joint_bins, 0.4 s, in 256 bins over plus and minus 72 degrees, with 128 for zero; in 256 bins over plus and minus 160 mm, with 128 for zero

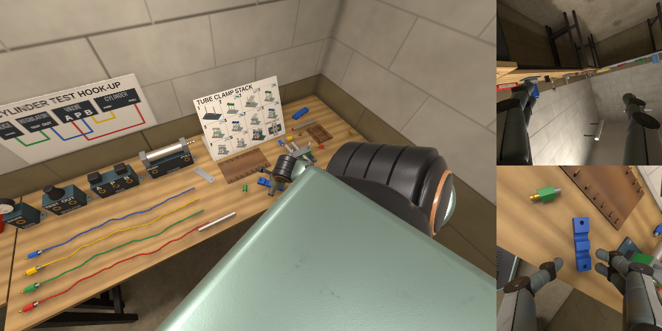R joints -31 43 109 19 -62 88, 329 -460 76, 27 -23 -93, 35 -88 32, 47, tips 0 -33 146, 12 32 147, -12 31 146. L joints -42 21 104 -74 -51 5, 301 502 134, 63 72 -29, -65 70 30, 126, tips 0 75 145, 12 -74 147, -12 -74 147. Torso joints 932. Base. Head -47 54. Camera 98 -53 824, 40 -43 -81, -73 -68 0

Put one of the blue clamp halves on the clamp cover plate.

162 118 85 156 109 88 95 128 128 128 128 128 128 128 128 128 128 128 128 128 128 129 255 128 128 128 128 128 128 128 128 128 128 128 128 128 128 128
